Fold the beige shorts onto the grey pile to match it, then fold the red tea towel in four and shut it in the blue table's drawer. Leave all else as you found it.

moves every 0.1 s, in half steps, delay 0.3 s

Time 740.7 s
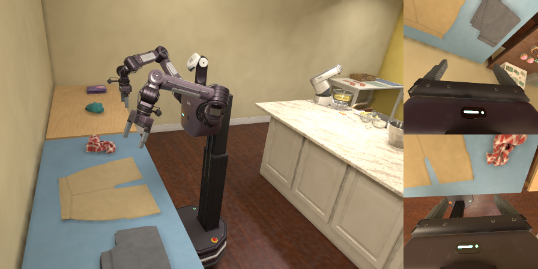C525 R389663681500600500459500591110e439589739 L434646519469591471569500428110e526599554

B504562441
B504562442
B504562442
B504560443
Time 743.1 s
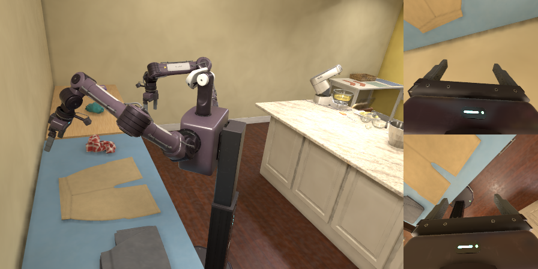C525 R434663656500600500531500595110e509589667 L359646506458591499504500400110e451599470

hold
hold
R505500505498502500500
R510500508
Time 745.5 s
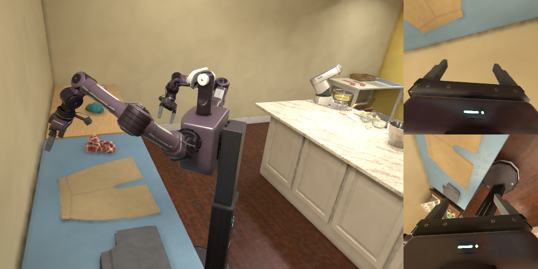C525 R456677657487578439556557560110e543624690 L360646506458591499504500400110e451599470

R473542451474504504500e481592505
R469540436474498504500e467590500
R464534420478494503500e450590496
R460530407482492502500e434588492
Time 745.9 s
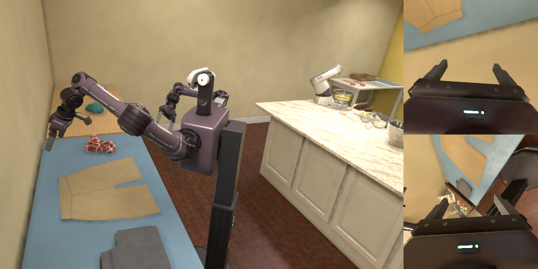C525 R453686650480561424556571542110e543646693 L360646506458591499504500400110e451599470

R459526395484488502500e422582485
R462522382488484501500e412572479
R468516372492480502500e401558473
R475510366497476503500e393544467
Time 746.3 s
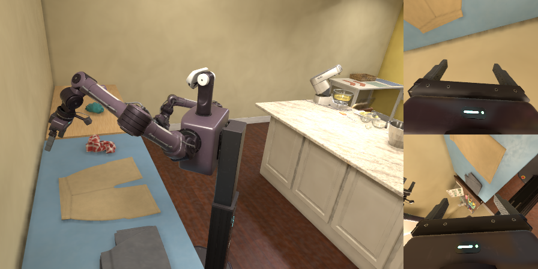C525 R444694633482546413553579531110e533666693 L359646506458591499504500400110e451599470

R486506363501472504500e387528462
R498504362507470504500e388516456
R510506366512470505500e388504450
R521508371515470509500e394490446
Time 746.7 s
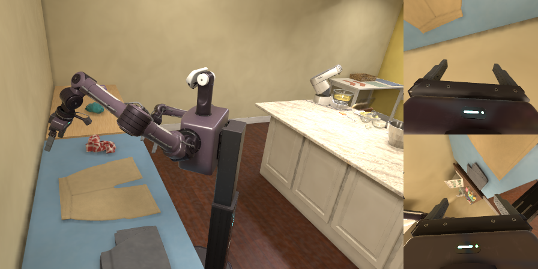C525 R437698605496540408547582534110e512679687 L359646506458591499504500400110e451599470

R530512381519470510500e399478443
R537520394524470513500e404470439
R541526409526470514500e412462436
R543532423527472516500e422454435
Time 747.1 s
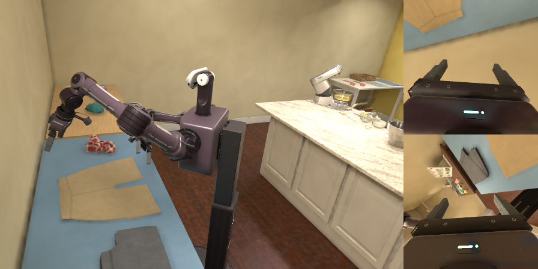C525 R438700574516548414533580550110e488680676 L359646506458591499504500400110e451599470

R544538437529472517500e432450435
R542542452530474519500e440448433
R537546466530476521500e451446436
R530548480530478521500e456444433
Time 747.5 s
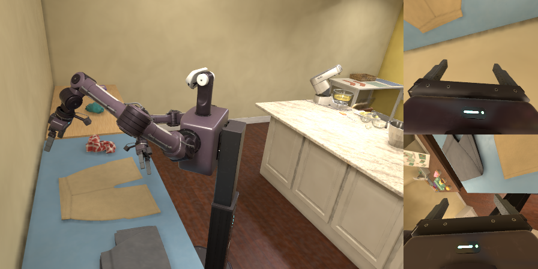C525 R446706553529566430511570571110e468672662 L359646506458591499504500400110e451599470

R523546492530480521500e465448436
R516546500528482522500e472452437
R510544508528484522500e479454439
R505540513526486522500e484456444
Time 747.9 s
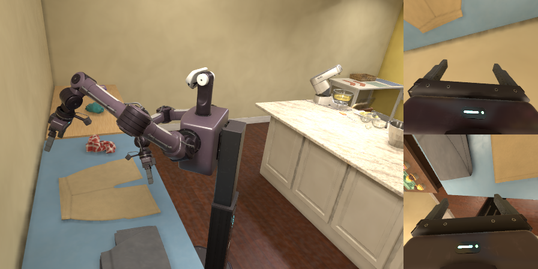C525 R454717544529584454487551585110e456660647 L359646506458591499504500400110e451599470

R500536516524486521500e491460449
R497530519521488517500e493466456 Le495498503
R495526520518490516500e495468462
R493522520516492515500e498480468
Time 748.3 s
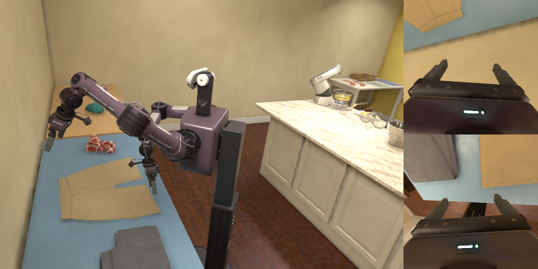C525 R456727545518596477469528591110e451650634 L359646506458591499504500400110e451599471

R492514517514492513500e498480474
R494512516511494512500e500482475
R495508514508496508500e501486479
R498506509505496505500
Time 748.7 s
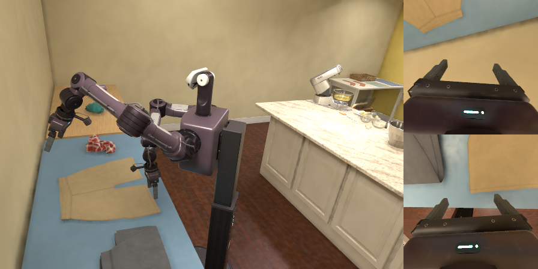C525 R454733550507599493459509591110e450643625 L359646506458591499504501400110e451599471

R499502504503498503500
hold
hold
hold
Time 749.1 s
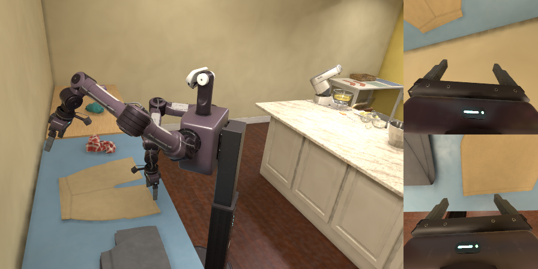C525 R452736552501600500455501589110e450640621 L359646506458591499504500400110e451598470

hold
R504498501
R507498502
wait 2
R502500501500500500460 L503510505496508499460
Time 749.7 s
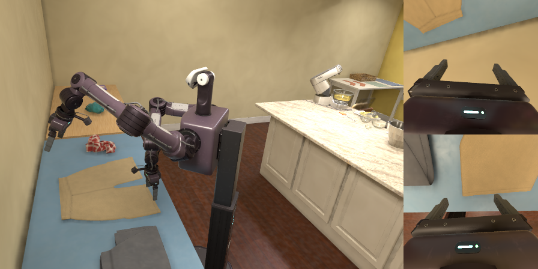C525 R452736552500600500455500589110e450640620 L359646506458591499504500400110e451598470

R502502501500500500460 L502524508491518498460
R502504501500500500460 L500534510487524497460
R502504501 L501540512485528498500
R502504501 L501544514484530496500
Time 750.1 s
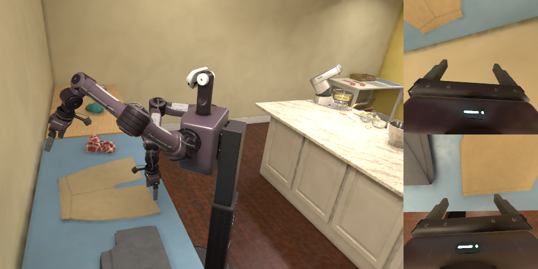C525 R453736552500600500455500589110e450640621 L359647506458591499501499400110e451598470

R502504501498500500460 L501544514484532496460
R502504501498500500464 L501542514484532496460e479518507
R502504501 L501542514484530496500e479520507
R502504501 L501544514484530496500e482510511
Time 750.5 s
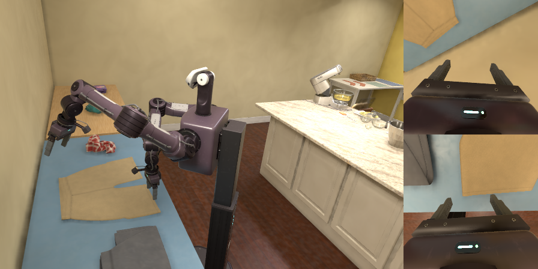C525 R453737552500600500455500589084e450641620 L359657508460592497480489403089e449600471

R502504501 L501542514483532498500e483506513
R502504501 L501542514483532498500e480514509
R502504501 L501544514484530496500e475520508
R502504501 L499544513484530496500e476516510
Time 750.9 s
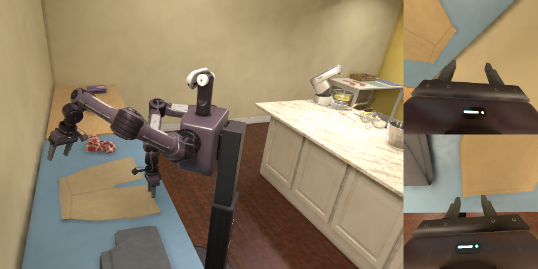C525 R453738552500600500455501589048e450642621 L358667511463593495457478413063e445603472

R502504501 L499544513484532496500e476518512
R502504500 L501542514484532496500e476522510
R502504501 L501542514485530498500
R504504501 L501542512485530498500
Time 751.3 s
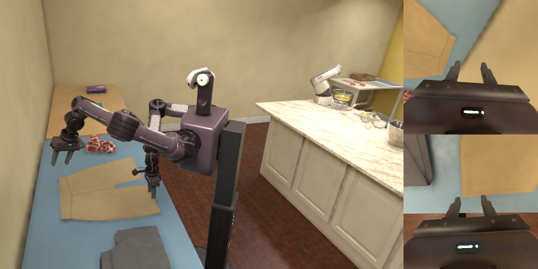C525 R453739552500600500455500589048e450642621 L358677514464593492436469429049e441606474

R504506501 L501542512483532496500
R502506501 L500542515483532496500e476522518
R502504501 L500542515484530496500e475526515
R502504501 L499544513484530496500e477524516
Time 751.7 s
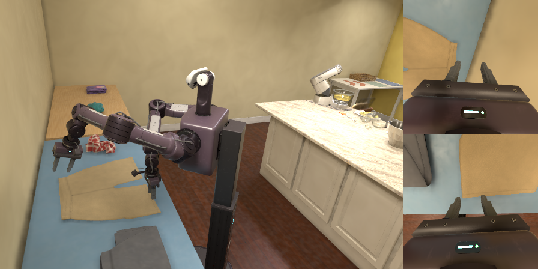C525 R453741552500600500455500589048e450643620 L357687517465593490421464451049e437610476

R502504500 L499544513485532498500e477526516
R502504501 L501542512485532498500e477530514
R502504501 L501540514484530496500e477528516
R502504501 L500542515484530496500e477532516
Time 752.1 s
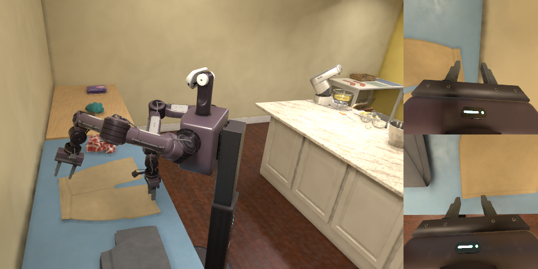C525 R453742552500600500455500589048e450644620 L356697519465593486410463476049e432614479

R502504501 L499542513485530498500e479532516
R502504501 L499544513483530498500e481534515
R502504501 L499542513483532496500e480536517
R502504501 L499542513484532496500
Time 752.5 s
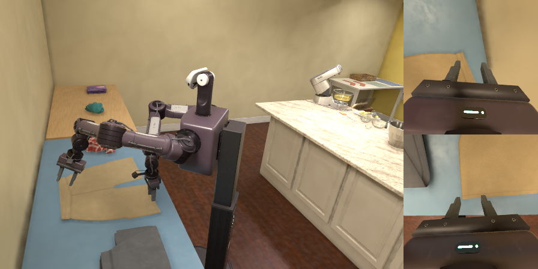C525 R453743552500600500455500589048e450644620 L355707522464592484407464503049e428620482

R502504501 L500542515484530496500
R502504501 L501542514484530496500e484530520
R502504501 L500542515485532498500e486530518
R502506501 L499544511485532498500e486528520
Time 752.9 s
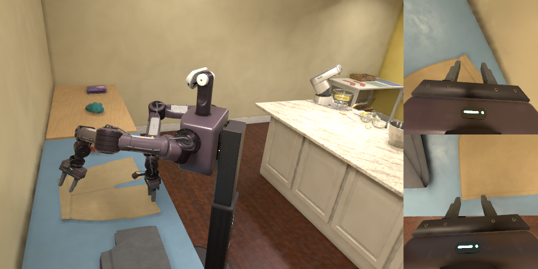C525 R453744552500600500455500589048e450645620 L354718525463591481410469530049e424627485

L499542513484530496500e486534520
R504504501 L500542515484530496500e487534522
R502504501 L500542515483532498500e489528523
R502504501 L499542513483532498500e492532518
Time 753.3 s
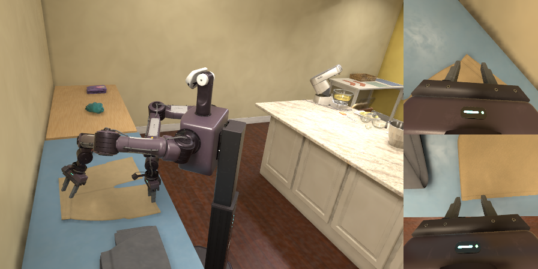C525 R452746552500600500455500589048e450646619 L354728528460590479419477555049e421632489

R502504500 L499540513484530496500e491534521
R502504500 L497542513484530496500e492532525
R502504501 L500540515485530498500e495532520
R502502501e500518502 L500530510489524499500
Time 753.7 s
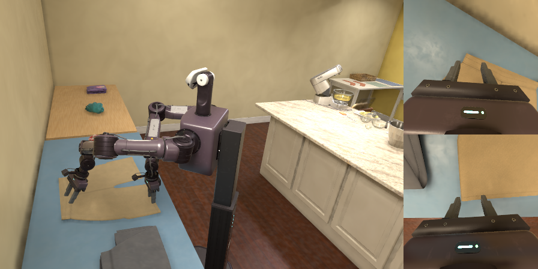C525 R453747553500600500455500589048e450646619 L353738530458588478435488575049e419639493

R502502501e501526504 L500518508493514498500
L503508505496506499500
L502500501
hold
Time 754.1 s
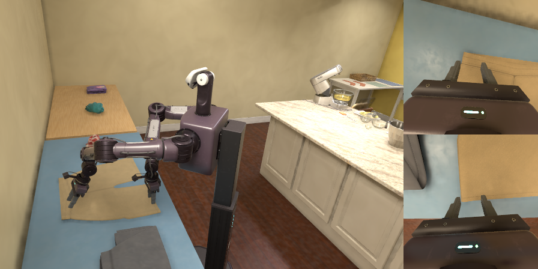C525 R452748552500600500455500589048e450648619 L352747533456587478452498588049e417645497

hold
hold
hold
hold
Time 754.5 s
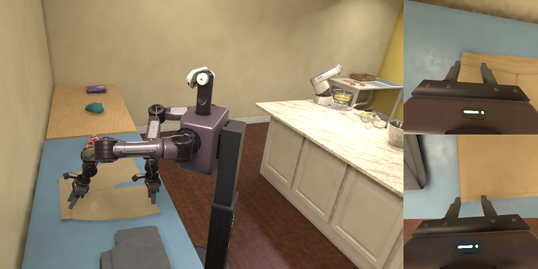C525 R453748552500600500455501589048e450650620 L352748533455587477455500589049e417645498

L502496501
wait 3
R502510501 L504508501
R502524501 L505520503
R502536501 L505532503500502500500
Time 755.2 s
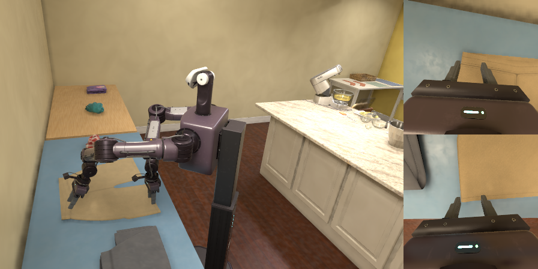C525 R453748552500600500455500589048e450650620 L352748533455587477455500589049e417645498

R501542504e503536497 L503538503
R500544502500502502500e506548499 L503540503
R501544504e506542500 L505538503
R503532503e506530499 L505528503
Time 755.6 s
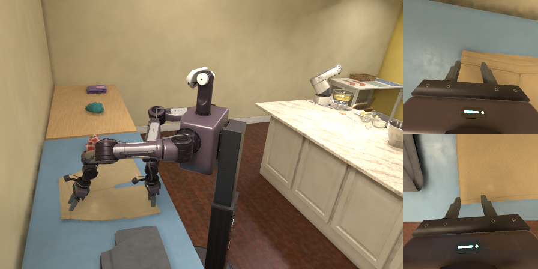C525 R453753552500600500455500589048e450653619 L352753534455587477455500589049e417648499

R502520501e505522503 L503516503
R502510501500500500500e502514501 L504506501e502516501
hold
L502498500
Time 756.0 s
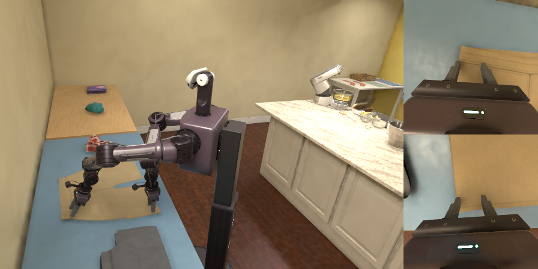C525 R452762553500600500455500589048e452662619 L352761534455587478455500589049e417653502

hold
hold
R502500501 L502500500
R502502501 L500502500
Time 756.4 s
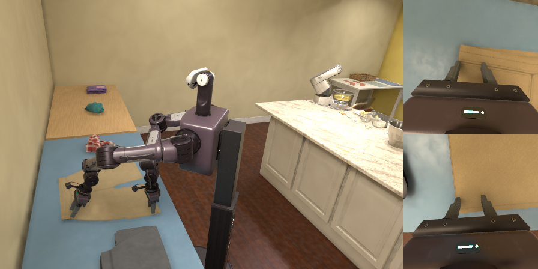C525 R452764553500600500455500589048e452663619 L352762534455587478455500589049e417655501

L500502500
R502502501 L500502498
L500502498500500500497
R502502500 L500502500500500500509
L500502500
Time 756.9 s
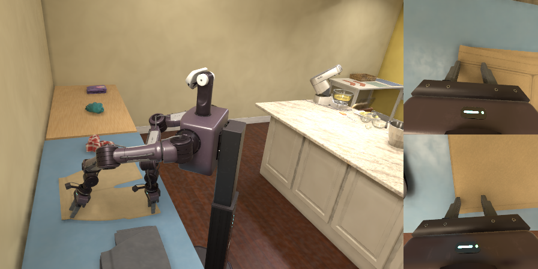C525 R452764553500600500455500589048e452664619 L352763534455587478455500589049e417655502

R502502501
L502502500
hold
hold
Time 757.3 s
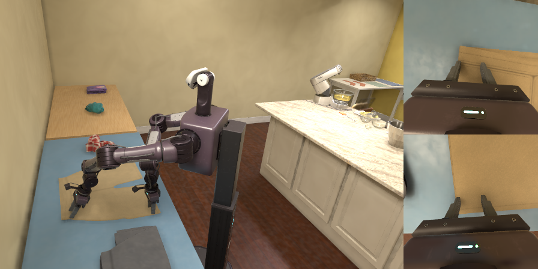C525 R452765553500600500455500589048e452664619 L351764534455587478455500589046e417656502

hold
hold
hold
R502502501
hold
R502502501
R502504501 L502504500
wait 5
